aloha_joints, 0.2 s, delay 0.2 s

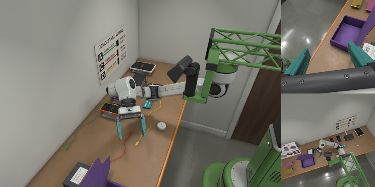R joints 10 60 -55 101 -84 87 -43, 636 373 1090, -39 67 -63, 83 55 7, 94. Torso joints 391. Base. Camera 408 880 1740, 28 -74 -61, -94 -34 -1
[0.169, 1.051, -0.960, 1.761, -1.463, 1.521, -0.745, 1.00, 0.391, 0.000, 0.000, 0.000]

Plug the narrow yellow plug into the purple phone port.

[0.338, 1.169, -1.265, 1.839, -1.247, 1.222, -0.949, 1.00, 0.390, 0.000, 0.000, 0.000]
